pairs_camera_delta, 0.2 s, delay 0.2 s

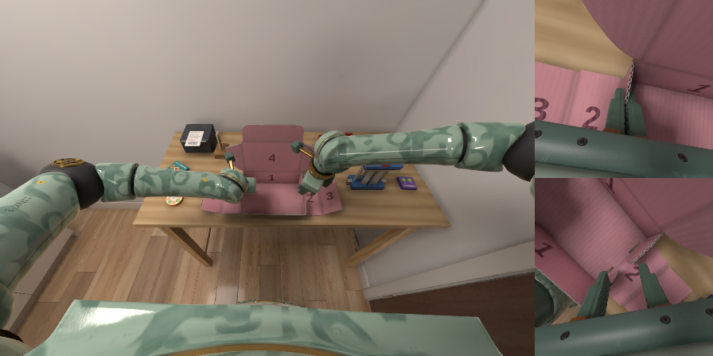R 122 24 594, -13 38 91, 50 -77 39, 39. L -89 24 666, 1 2 100, 100 2 -1, 2. Base. Head 2 53. Camera 1409, 0 -60 -80

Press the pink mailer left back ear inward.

R: position x=+2 y=+5 z=-10 rotation rx=-11.1 ry=-6.6 rz=-25.9 | L: position x=-1 y=+5 z=+3 rotation rx=+3.6 ry=-0.1 rz=+0.0 grip=-2 | base forward=+0 left=+0 turn_left=+0.0
